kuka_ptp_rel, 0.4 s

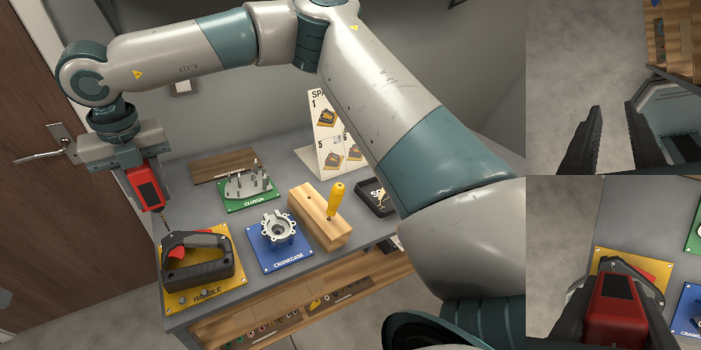R joints 106 11 -96 102 -76 84 -94, 527 45 206, 1 0 -100, 6 -100 0, 42. L joints 119 64 -118 133 98 -81 64, 441 328 163, 0 0 -100, -2 -100 0, 29. Torso joints 727. Base. Head -24 44. Camera 130 -31 596, 65 -29 -70, -41 -91 0

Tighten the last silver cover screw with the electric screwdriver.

R: PTP_REL {A1 -0.67, A2 0.02, A3 -0.46, A4 0.36, A5 -0.79, A6 -0.52, A7 0.30}
R: GRIP(31.6)
